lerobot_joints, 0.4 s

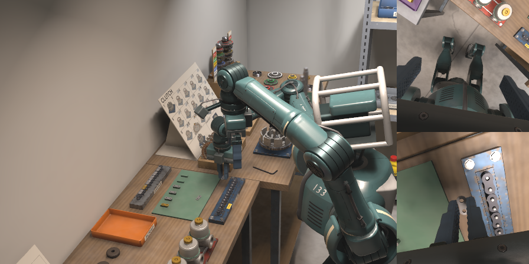R joints -8 102 1 116 -82 78 -37, 352 -420 55, 0 -1 -100, -89 45 -1, 12. L joints 160 10 -119 70 -24 107 -129, 348 53 441, 0 0 -100, 0 -100 0, 110. Torso joints 362. Base. Camera 448 1205 1140, -1 -88 -48, -100 4 -6
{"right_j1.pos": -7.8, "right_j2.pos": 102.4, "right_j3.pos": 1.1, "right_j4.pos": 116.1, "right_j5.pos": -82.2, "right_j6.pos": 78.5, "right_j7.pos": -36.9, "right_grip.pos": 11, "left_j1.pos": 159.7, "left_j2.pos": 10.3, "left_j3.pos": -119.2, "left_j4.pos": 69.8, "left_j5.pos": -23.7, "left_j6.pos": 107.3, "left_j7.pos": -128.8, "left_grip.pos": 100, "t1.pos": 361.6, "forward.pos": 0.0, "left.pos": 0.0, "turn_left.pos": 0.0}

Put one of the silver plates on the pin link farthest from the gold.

{"right_j1.pos": -2.5, "right_j2.pos": 100.9, "right_j3.pos": -3.3, "right_j4.pos": 118.3, "right_j5.pos": -83.2, "right_j6.pos": 80.1, "right_j7.pos": -39.9, "right_grip.pos": 0, "left_j1.pos": 159.7, "left_j2.pos": 10.3, "left_j3.pos": -119.2, "left_j4.pos": 69.8, "left_j5.pos": -23.8, "left_j6.pos": 107.2, "left_j7.pos": -128.8, "left_grip.pos": 100, "t1.pos": 361.6, "forward.pos": -0.1, "left.pos": 0.0, "turn_left.pos": 0.0}
